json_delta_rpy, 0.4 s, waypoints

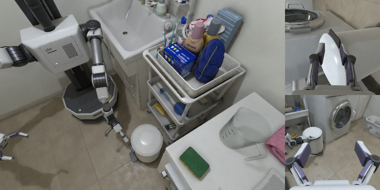R 602 -346 788, 61 75 -25, 79 -61 10, 96. L 700 106 390, 88 15 -44, -44 -8 -90, 35. Camera 1046 100 1473, -49 24 -84, 50 87 -4

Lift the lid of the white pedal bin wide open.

{"right": {"position": {"x": 0.2, "y": 0.1, "z": -0.4}, "rotation": {"roll": 0.0, "pitch": -0.1, "yaw": 0.0}}, "left": {"position": {"x": 48.5, "y": -2.6, "z": -37.7}, "rotation": {"roll": -0.2, "pitch": -0.1, "yaw": 1.0}, "grip": 0.28}}
